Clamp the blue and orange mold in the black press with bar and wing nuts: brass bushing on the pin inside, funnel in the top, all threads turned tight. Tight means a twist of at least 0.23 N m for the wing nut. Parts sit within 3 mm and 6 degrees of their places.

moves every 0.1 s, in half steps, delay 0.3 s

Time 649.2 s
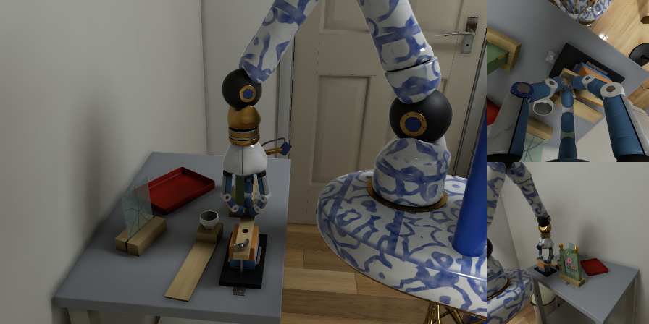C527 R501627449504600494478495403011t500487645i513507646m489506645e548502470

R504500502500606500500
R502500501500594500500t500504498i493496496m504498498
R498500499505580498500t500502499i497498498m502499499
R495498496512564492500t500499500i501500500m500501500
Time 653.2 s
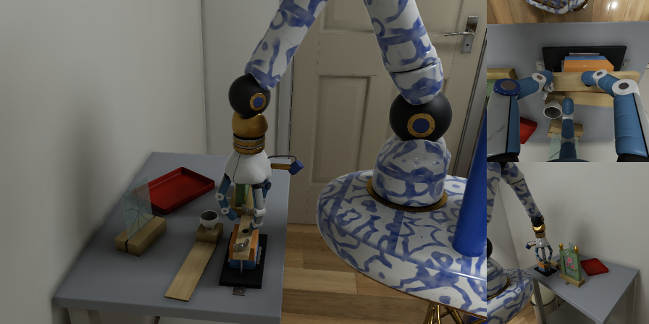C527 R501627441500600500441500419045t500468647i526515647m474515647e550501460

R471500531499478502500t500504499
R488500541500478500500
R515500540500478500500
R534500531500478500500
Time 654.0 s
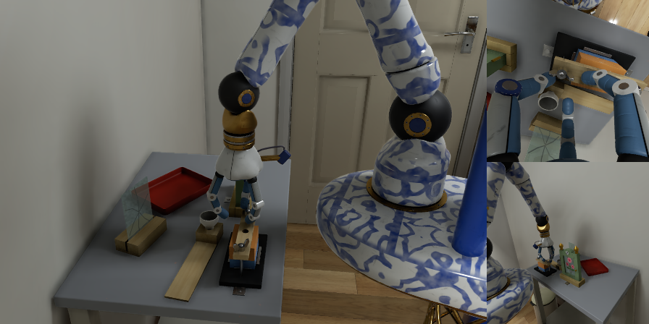C527 R498627446500600499468500405042t500472646i526515647m474515647e547502465

R500500461500480500500
R480500467500480500500
R471500481500482500500
R472500494500486500500t500504499
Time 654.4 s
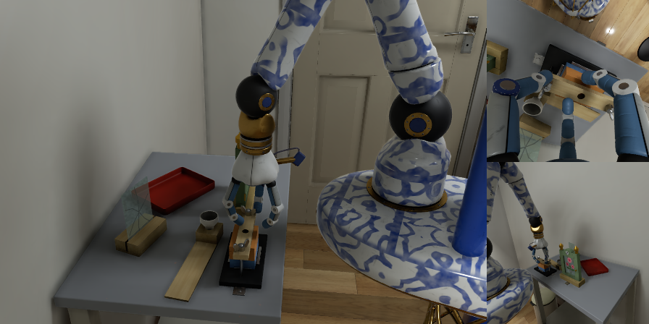C527 R505627440500600500482500402046t500467647i526515647m474515647e551500463

R473500501499490502500t500506499
Rt500505499
hold
hold
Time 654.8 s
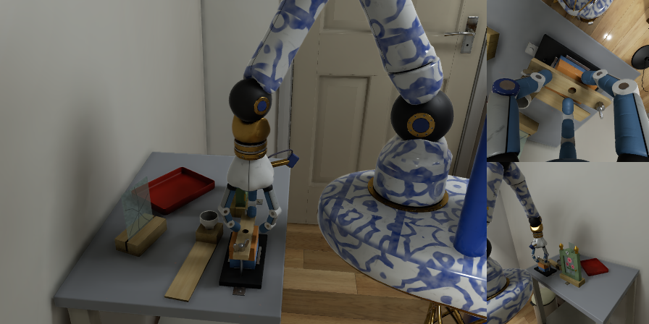C527 R502627437501600500492500400045t500468647i526515647m474515647e547502462

R487496499
R488492497
R488488497
R489484500t500502499
R494480504500494500500t500499500
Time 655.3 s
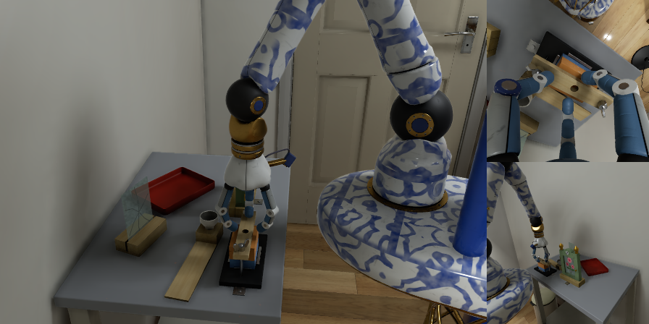C527 R501627437501600500493500400044t500470647i526515647m474515647e547502463

R498474505500492500500
R501474507502486501500t500497501
R502480510503480499500
R502486514503472497500
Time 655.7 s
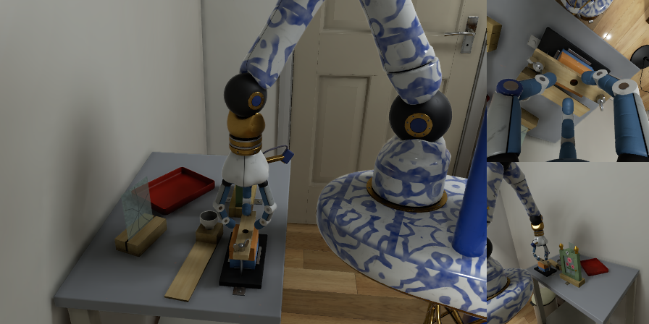C527 R500624437500600500495500400042t500473646i526515647m474515647e549501463

R503492519504466495500t500503500i498499500m502499500
R504498521506460496500t500509500i493496500m507496500
R505502522506456496500t500512500i490494500m510494500
R505502522506456496500t500503500i495497500m505497500e497504516
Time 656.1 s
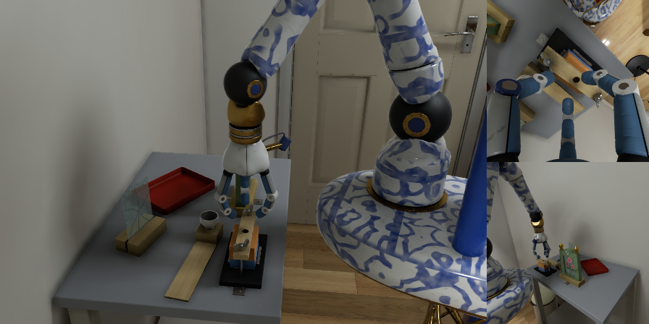C527 R501620439501600501509501400044t500470647i526515647m474515647e552500463

R505504522504458495500t500504498i494497498m506497498e494504517
R504504520504464495500t500503500i498499500m502499500e494504513
R504504515504470495500t500502500i498499500m502499500e495504506
R503504512504476495500t500503499i495497498m504497498
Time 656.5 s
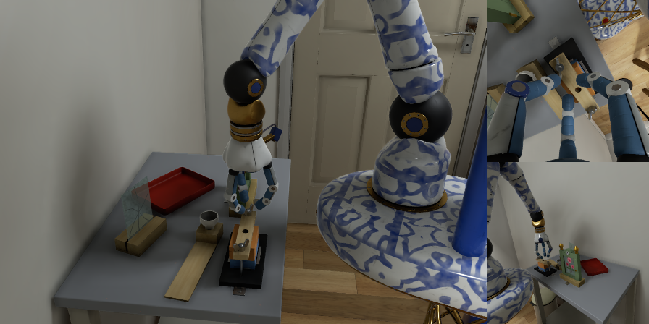C527 R502620444503600506538504408025t500480647i518510647m481511647e552500465

R504504511502480496500t500501500i499499500m501499500
R503502508501486498500i498499499m502499499
R502500505501490498500t500504499i496498498m504498498
Rt500500501i501500501m500500501
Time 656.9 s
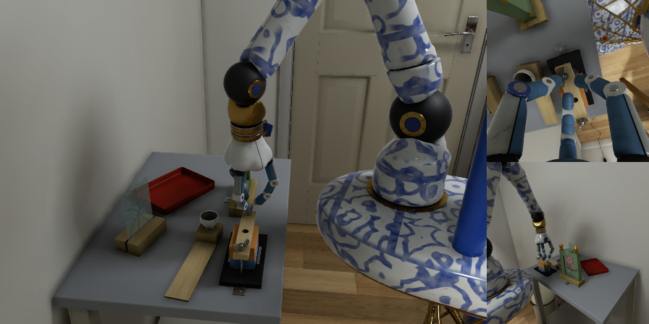C527 R502621447504599509559505419020t500482646i515509646m484509646e551501467

R500500500t500501499i499500500m501500500
Rt500503499i496498499m504498499
R500500500t500499500i502501501m499500501
R500500500500498500500t500498501
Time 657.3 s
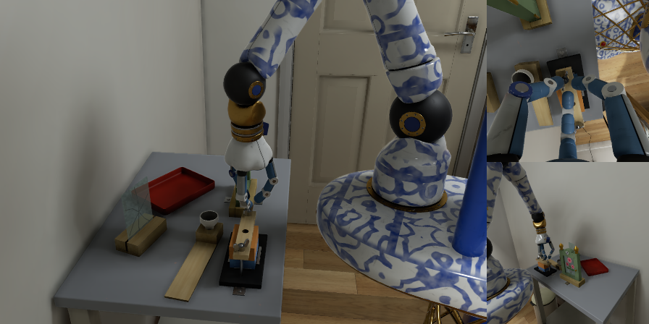C527 R503621448505599510565504424013t500485646i512507645m487508645e551501468

R500500500500490500500
R499500502499480497500
R501500503500470496500
R500500504500464496500
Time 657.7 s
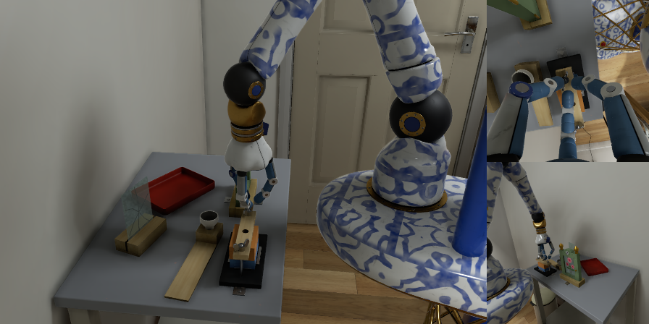C527 R503621448505599510565505424014t500485646i513508646m487507646e551501468

R501498503499466497500
R499498502499474497500
R499500502499486497500
hold
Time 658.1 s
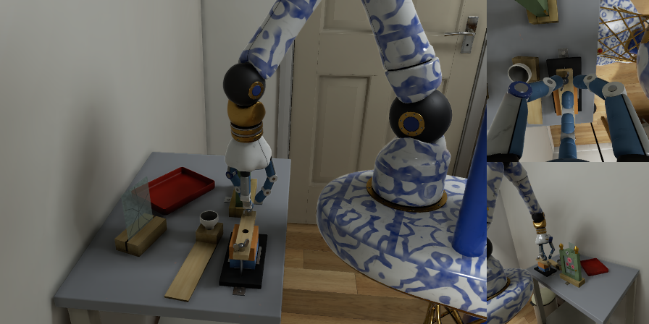C527 R503621449505599511579503438017t500483646i515508646m486508646e551501469

hold
hold
R502508501499504502500
R502518501499508502500
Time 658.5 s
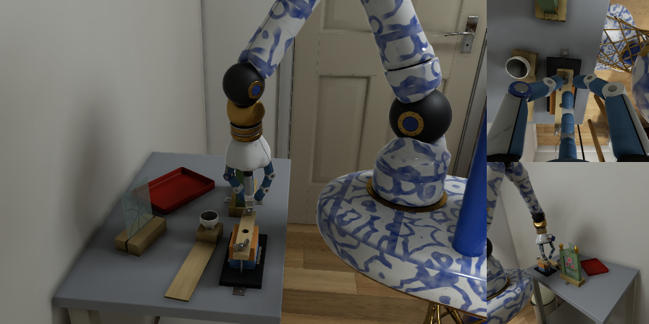C527 R503621449506599511586501448017t500483646i515508646m486508646e550502471

R504520502501520503500
R504518500503534503500
R503514497504554506500
R502510495505576509500
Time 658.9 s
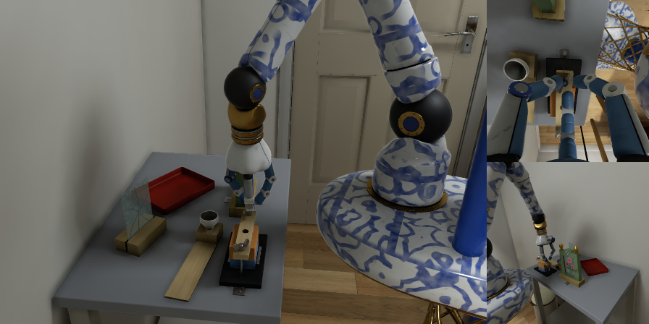C527 R503623449505599510583501445017t500483646i515508646m486508646e550502471

R499504493506596511500
R500502491505610513500
R497502492505618513500
R497502492505620513500m496497501
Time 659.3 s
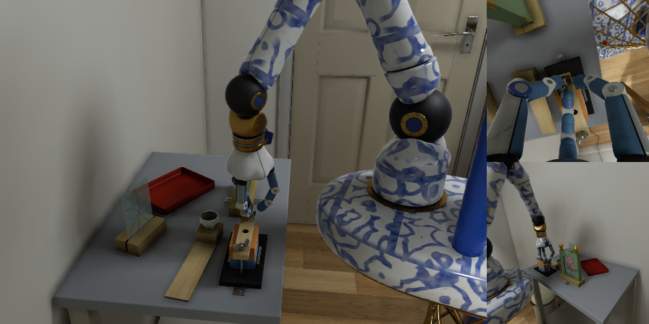C527 R504626449505599511552507415018t500483647i515508646m486509646e548502468

R494502493507620514500t500504499m496497501
R494502495507620514500m495497501
R494500495505620513500t500506498m494497501
R493502497504620515500t500507498m491494502
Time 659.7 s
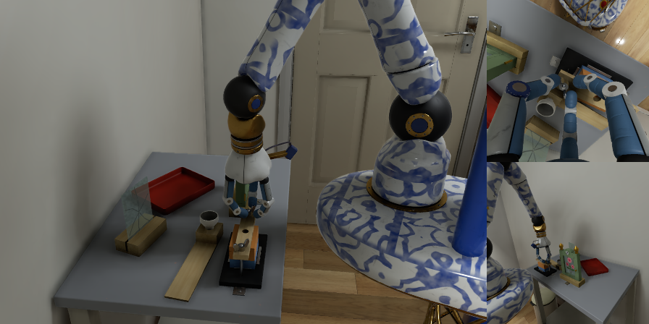C527 R503626447505599511471512405019t500480647i515508646m489512646e548502462

R493502497504620515500t500508497m489493502
R493500497505616513500t500509497m488492502
R493502497504590511500t500510497m487492502
R495502496503562508500m486490502
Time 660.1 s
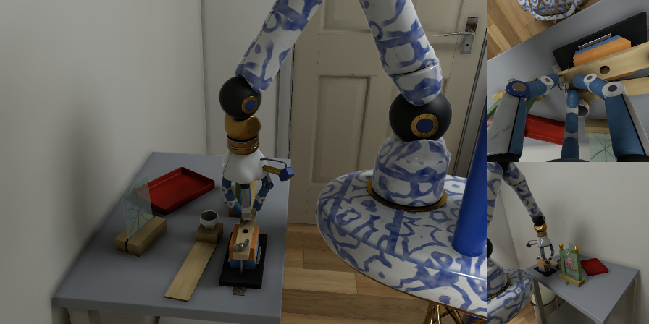C527 R501626447505599512409510460020t500479648i515508646m492513645e547502457

R495502496503546508500t500512496m484489502
R494502495503544508500m483488502
R499500497500496500500t500513495m481487502
Rt500514495m480486502
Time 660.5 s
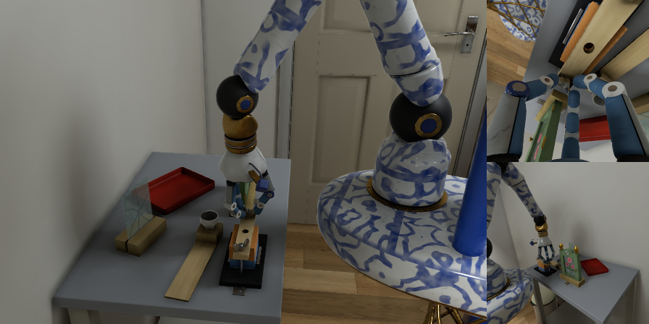C527 R501626448507599512401505515021t500478648i515508646m493515645e547502454

Rt500514495m480486502
Rm481485501
Rt500514494m480484501
Rm480483501
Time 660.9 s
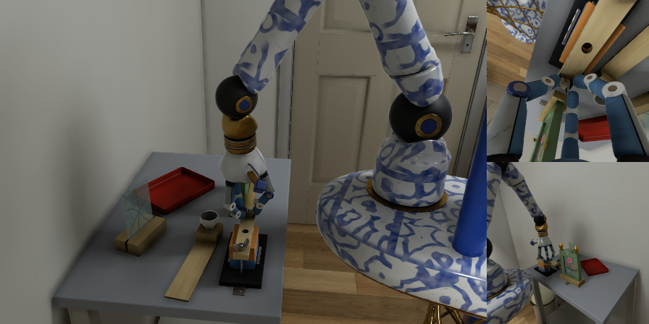C527 R501626448507599512401505516020t500480648i515508646m490514646e547502454

R498500499500486500500t500515494m479482501
R498498499497466497500m478482501
R497496501496450494500t500515493m478482500
R498490504496444494500t500515493m480483500
R499478502497456497500t500515493m482483499
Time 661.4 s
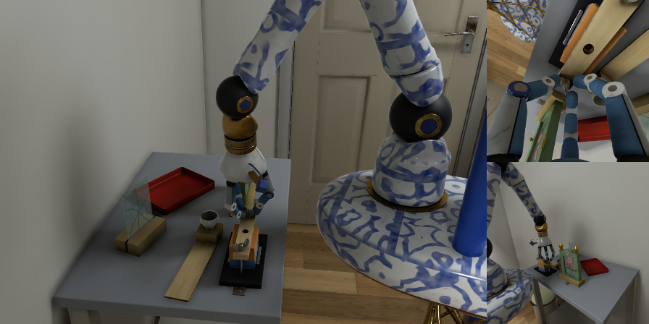C527 R501626447507599512400506508020t500481647i515508646m488513646e547502454

R499466502499472497500t500515493
R498458490498466499500t500515493m487484498
R500468471495446498500t500499500m504500499
R502482457492420494500t500490505m513509501
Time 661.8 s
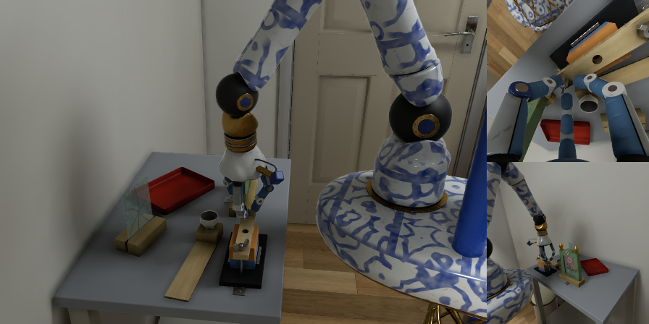C527 R500624447507599511404509474021t500486645i515508646m476505648e548501456

R500492450488402492500t500488505m514510500
R499500447487394494500t500492504
R501504444489390495500m506506499
R501508444490390498500t500498501m504504500
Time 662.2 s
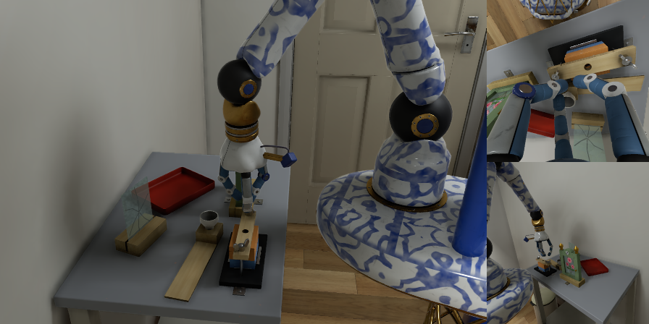C527 R500618441505599509425509435018t500489644i515508646m477501647e553499456

R501510444489390500500
R500510452491402500500
R500510456493416501500
R499508467495438502500
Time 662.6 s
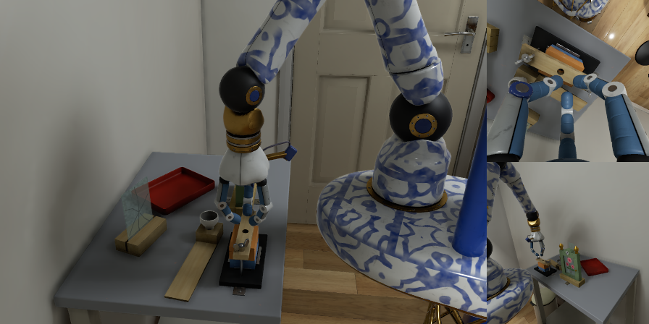C527 R500619429502600504494504400018t500483647i515508646m485508646e550500457

R500506480497458501500
R501502492497478501500
hold
R501500498
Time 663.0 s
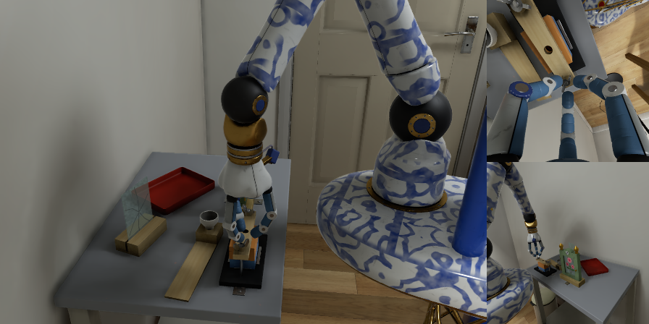C527 R500621420500600500547500412018t500483647i515508646m485508647e546502458

hold
hold
R500506500500504500500
R502516501500508500500
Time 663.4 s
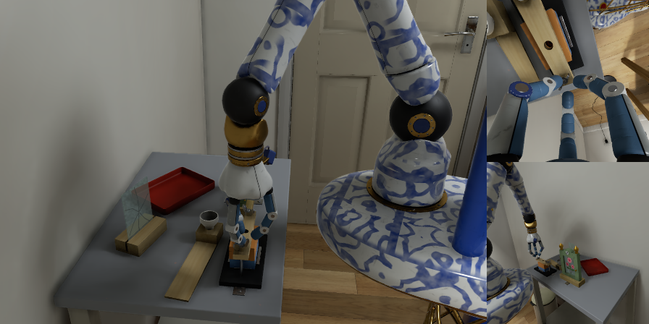C527 R500621420500600499552499415018t500483647i515508646m485508647e545503459

R501520498500518500500
R501520498502530501500
R500514496502550501500
R500508496500570500500
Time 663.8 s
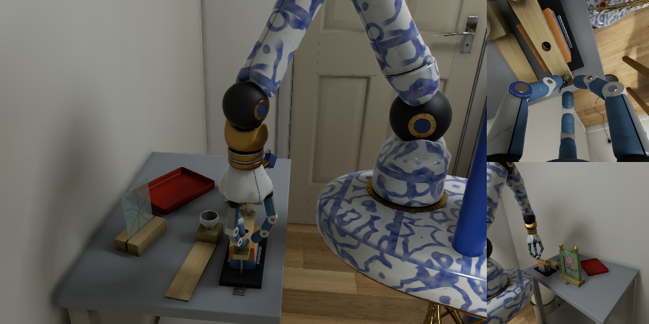C527 R500624419500600499549499413018t500483647i515508646m485508647e544503459

R498504495500592500500
R496502494500610500500
R494500493500618500500
R494500493498618499500t500503499m497497500
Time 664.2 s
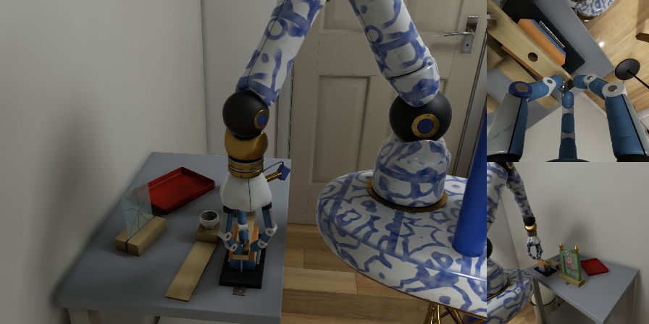C527 R500626419500600500510500400018t500482647i515508646m486509647e543504455

R494500495498620499500
R493500497500622500500t500505498
R492500499500620500500t500506497m495496501
R491500500499622502500m494496501
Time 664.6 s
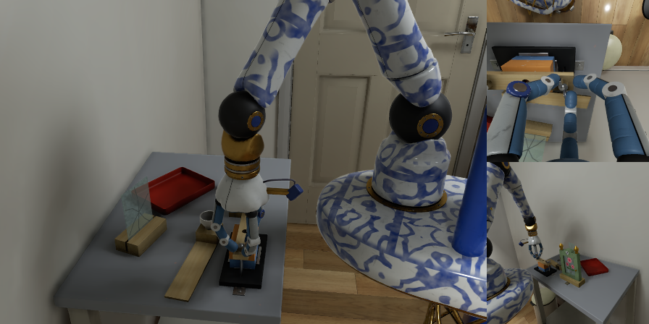C527 R499626418501600500433500426020t500480648i515508646m489512646e544503450

R493500501499622502500t500507497
R493500501500620500500t500508497
R492500503500620500500t500506497i498499499m496493500
R494500504499618502500t500508497i494496497m502491498
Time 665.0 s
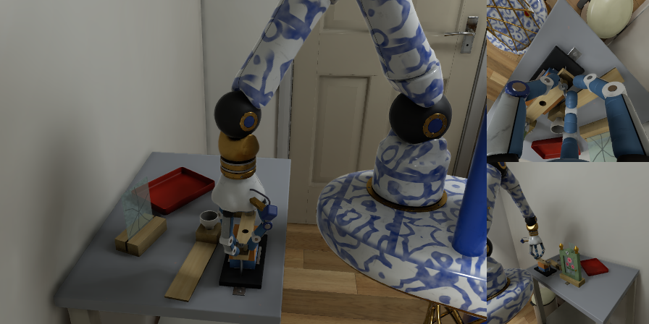C527 R497626418500600500400500503020t500479648i515508646m490513646e545503445

R494500504499612502500t500511495i491495495m505489496
R493500501499602502500m502489497
R491498500501578503500
R489498500501550503500t500511496i498499500
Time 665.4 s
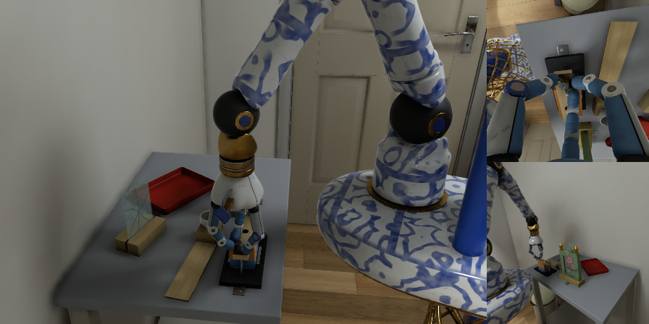C527 R497627420501600500435500576018t500478648i512507645m495514644e546503441

R489498500501534503500
R497500501500500500500
hold
Rm494486500
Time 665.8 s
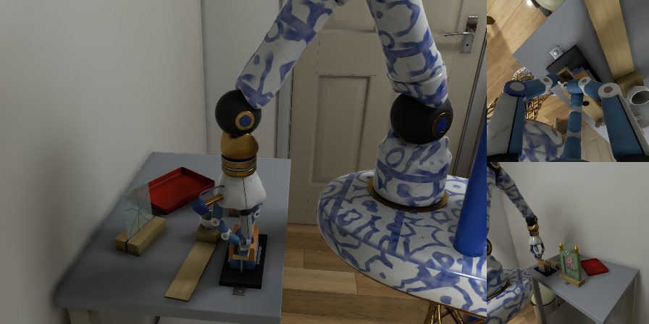C527 R498627420501600500476500597015t500477647i507504642m499516643e548503438

R496500498
hold
Ri499501500m495488500
R496500500500486500500t500509497i501502501m493489501
R496500500500462500500t500508497i502502501m491489501
R496496500500442500500t500508498i503502502m491490502
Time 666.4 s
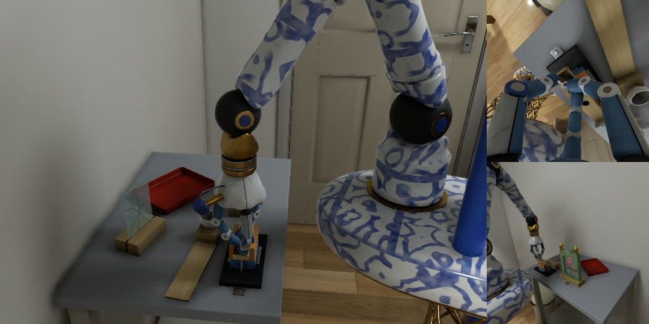C527 R498627420501600500473501596014t500478647i507503643m500516643e548503438

R498492499499430502500t500507498i503502502m493494501
R500484500499444502500t500504498i505503502m493496501
R501474503t500494499i512507502m487501501
R499464506t500485500i518511502m480505502
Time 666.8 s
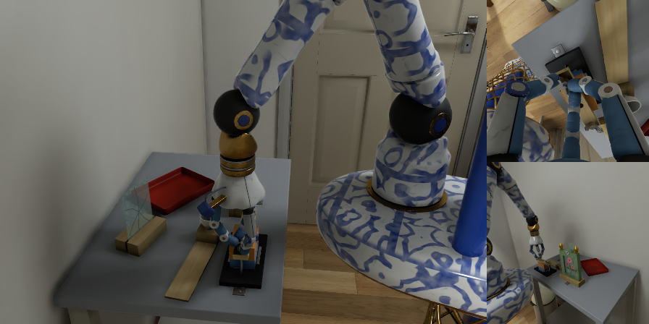C527 R497626420502600500451501587014t500479647i509505644m495514644e547503440

R495458511500504500500t500483501i518511501m480508502
R486466527501512498500m486505500
R476480544501520498500t500495500m493503500
R465496563502528501500i502501500
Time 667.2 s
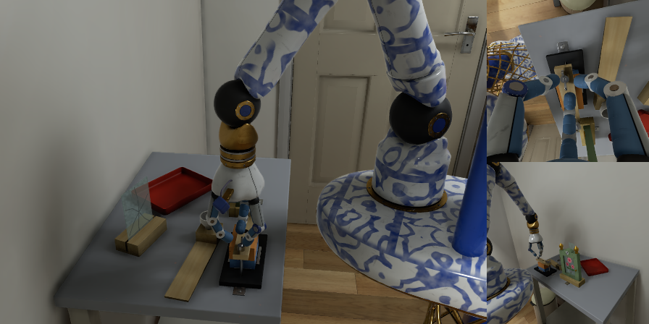C527 R497622421501600500431501572029t500475646i519511646m482513646e550501442

R458508580502534501500
R454518589502538501500
R452524588501538503500
R459528578501534503500
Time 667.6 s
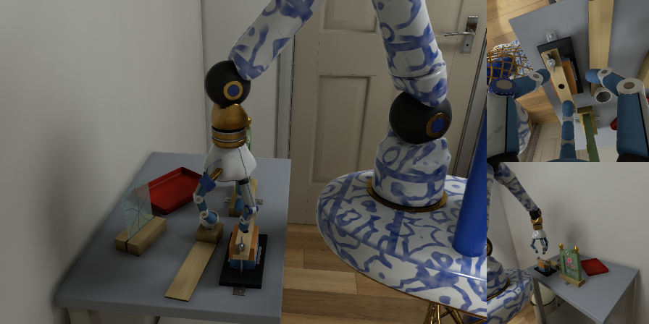C527 R493617429501600500441501581055t500464647i531518647m469518647e551500445

R468530562501528503500
R479530541500518500500
R489526526500510500500
R494516513
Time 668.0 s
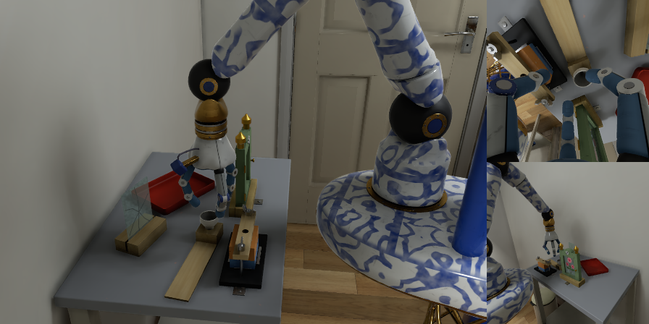C527 R483622447500600500464500593056t500464647i531518647m469518647e543504449

R498506504502502501500
hold
hold
hold
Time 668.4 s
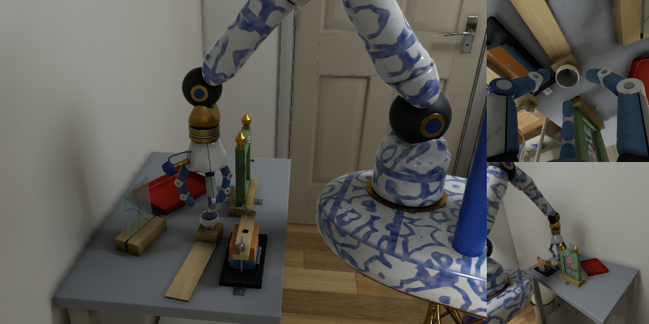C527 R480627453501600500473500596056t500464647i531518647m469518647e538507450

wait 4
R501510498
R503520499
R501528498499498502500
R501530498
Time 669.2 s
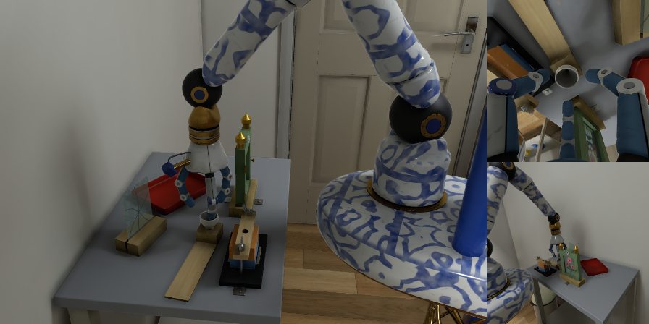C527 R480627453500600501473499596056t500464647i531518647m469518647e538507450

R502528501
R502522501
R500514500
hold
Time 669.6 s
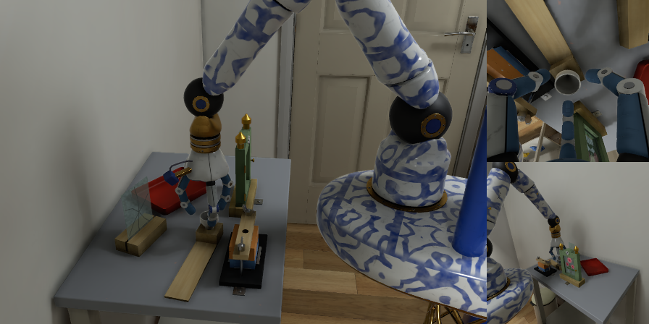C527 R480632453500600500472500596056t500464647i531518647m469518647e535509450

hold
Rt500503500i497498500m503498500
Rt500509500i493496500m507496500
Rt500512500i489494500m511494500
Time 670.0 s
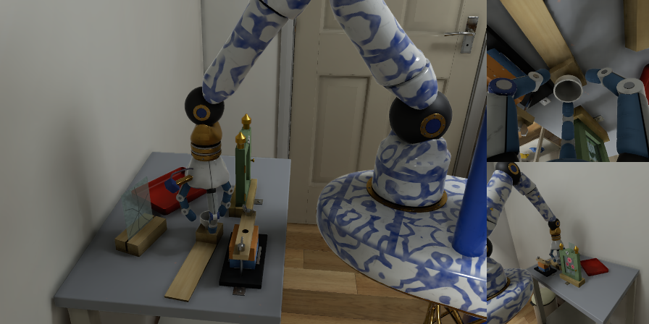C527 R481636453500600500472500596056t500464647i531518647m469518647e533510450

Rt500503499i497498499m503498499
Rt500506498i492495497m508495497
Rt500503499i498499499m503498499
Rt500507499i493496498m507496498
Rt500509498i490494497m510494497
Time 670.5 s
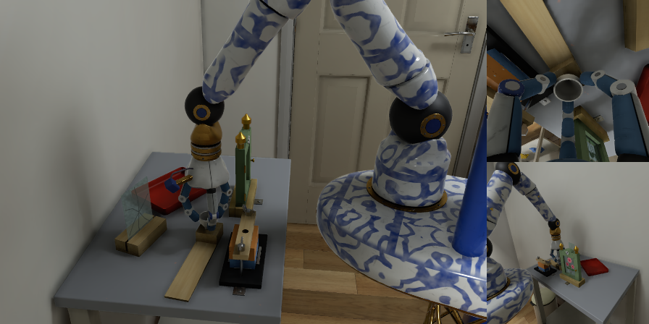C527 R481636453500600500472500596038t500473647i523514647m476514647e533510450

Rt500509497i488493496m512493496
hold
hold
R500486500
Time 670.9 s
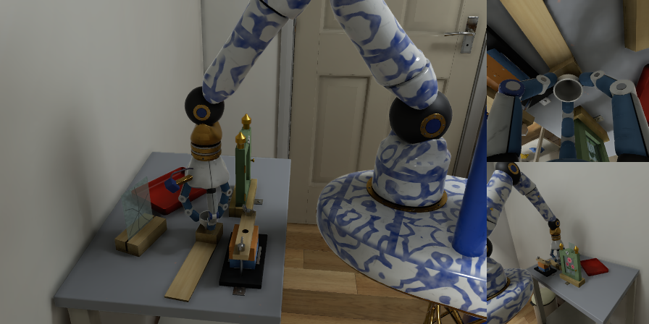C527 R481636453500600500472500596035t500475646i522513646m477513646e533510450

R502472501m512494495
R503452499
R507440494
R522438479499496497500
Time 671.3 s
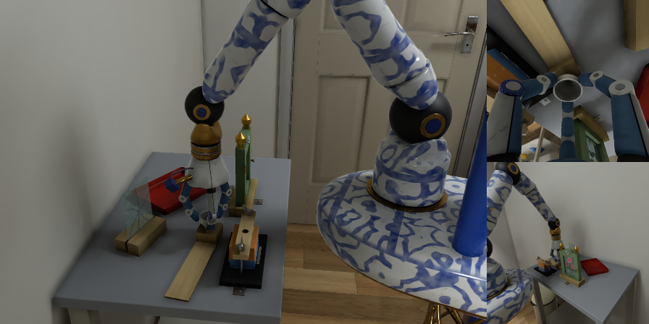C527 R480635453500600500472500596034t500475646i522513646m478513647e534510450

R538444464499492497500
R553454449498490499500
R564462439498488499500
R564474441498488499500
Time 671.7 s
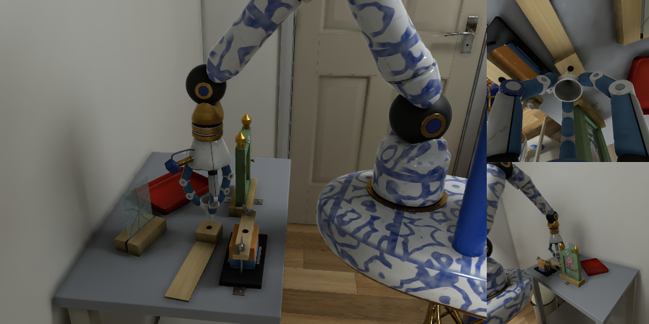C527 R483623451500600500471500596034t500475646i522513646m478513646e542504450

R551488448498490499500
R536500463498494499500
R523506477499496497500
R511506490
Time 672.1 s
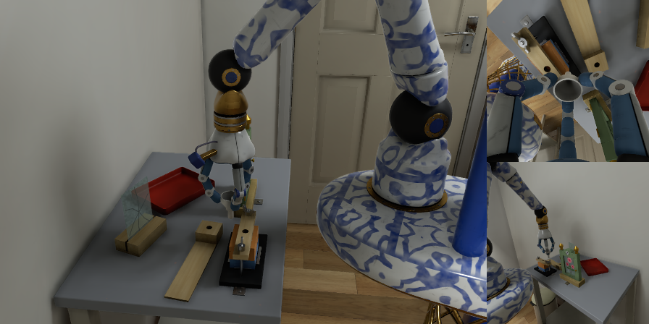C527 R495615439499600499464501593034t500475646i522513646m478513646e555499448

hold
hold
hold
R500502500
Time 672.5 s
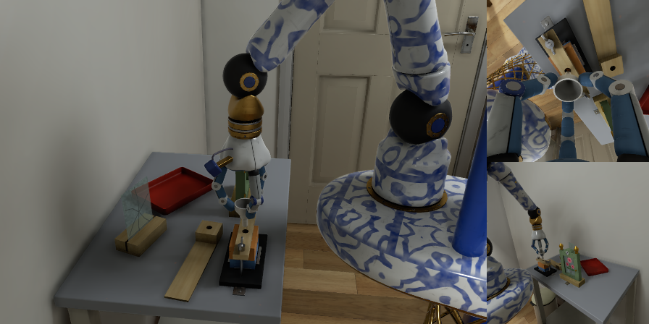C527 R500616434500600499460501592034t500475646i522513646m478513646e558498448

R500508500
R500510500
R500512500
R500512500
R500510500
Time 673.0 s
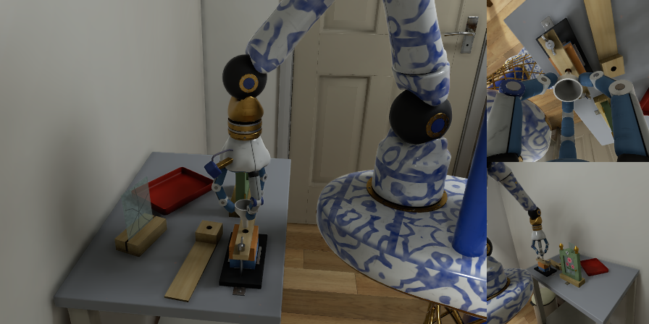C527 R500617434501600499460502592034t500475646i522513646m478513646e557498447

R500508500
R502506501
R502504501i490493495m512495495
R500500500
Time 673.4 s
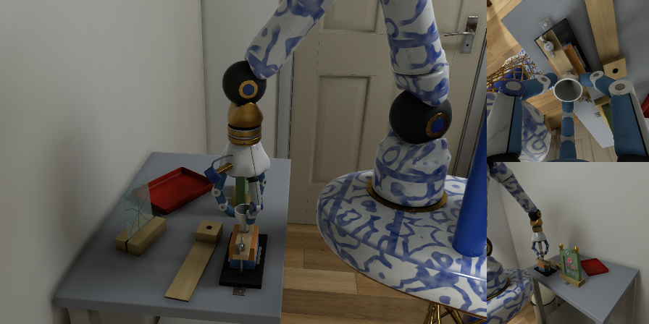C527 R500619434501600499460502592034t500475646i522513646m478513646e556498447

hold
hold
R502500501
hold
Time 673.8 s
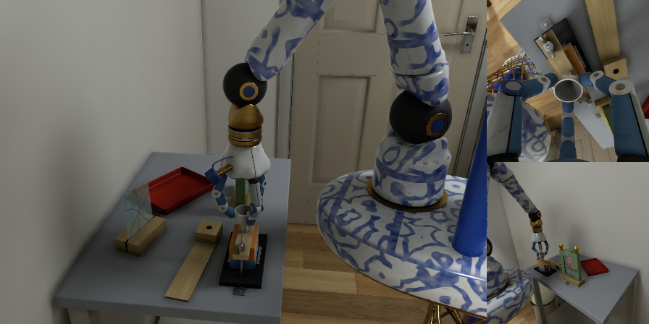C527 R500620434500600498460502592034t500475646i522513646m478513646e555499447

hold
hold
R503498499
R503496499
